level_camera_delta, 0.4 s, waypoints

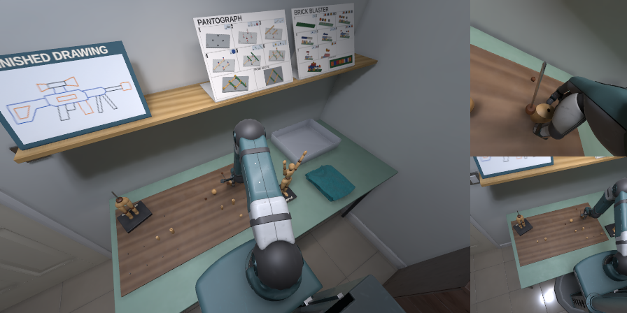R -14 899 634, -11 99 0, -3 0 100, 31, tips 15 15 124, 15 78 125, 6 44 74. Base. Head -28 47. Camera 947, 0 73 68, 100 0 0

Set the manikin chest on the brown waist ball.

R500500500500500500491t500506500i500493500m500500500 B500500500
